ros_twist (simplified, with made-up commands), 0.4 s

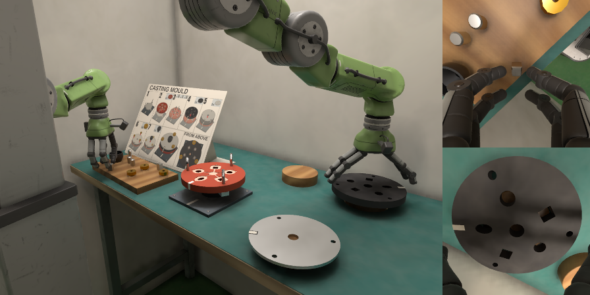R 552 -454 57, 0 0 -100, -46 89 0, 126, tips 19 -101 127, 18 102 129, -18 102 129, -18 -101 130. L 329 317 51, -1 0 -100, -88 -47 1, 26, tips 18 21 147, 18 -21 147, -18 -21 147, -18 21 147. Base. Camera -304 -528 406, 81 50 -30, 52 -85 -2

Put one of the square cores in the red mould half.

right_twist: {linear: {x: 0.001, y: 0.000, z: 0.000}, angular: {x: 0.00, y: 0.00, z: 0.00}}
right_gripper: {position: 0.126}
right_thumb: {thumb_x: 0.000, thumb_y: 0.000, thumb_z: 0.000}
right_index: {index_x: 0.000, index_y: 0.000, index_z: 0.000}
right_middle: {middle_x: 0.000, middle_y: 0.000, middle_z: 0.000}
right_ring: {ring_x: 0.000, ring_y: 0.000, ring_z: 0.000}
left_twist: {linear: {x: -0.001, y: 0.000, z: -0.016}, angular: {x: 0.00, y: 0.00, z: 0.00}}
left_gripper: {position: 0.026}
left_thumb: {thumb_x: 0.000, thumb_y: 0.000, thumb_z: 0.000}
left_index: {index_x: 0.000, index_y: 0.000, index_z: 0.000}
left_middle: {middle_x: 0.000, middle_y: 0.000, middle_z: 0.000}
left_ring: {ring_x: 0.000, ring_y: 0.000, ring_z: 0.000}
cmd_vel: {linear: {x: 0.000, y: 0.000}, angular: {z: 0.000}}
